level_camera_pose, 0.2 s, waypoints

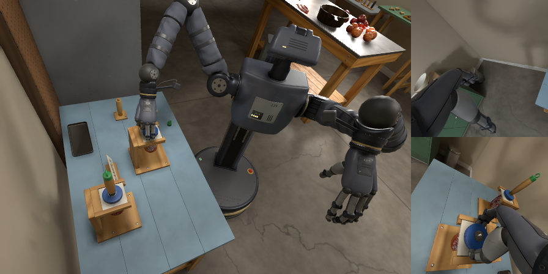R -86 722 602, 1 100 0, 7 0 -100, 53, tips 13 9 124, 25 76 125, 7 78 125, -10 43 56, -22 42 51. L 398 465 250, 0 100 0, 16 0 99, 96, tips 15 12 123, 21 -106 124, 4 -106 125, -13 -107 122, -28 -104 102. Base. Camera 915, 14 76 63, 98 -19 0
R479680400501600500507500400053t500500500i500500500m500500500r500500500l500500500 L599616313500600500516500599096t500500500i500500500m500500500r500500500l500500500 B500500500

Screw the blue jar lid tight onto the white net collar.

R478680400501600500505500400052t499499500i500501500m500501500r500499501
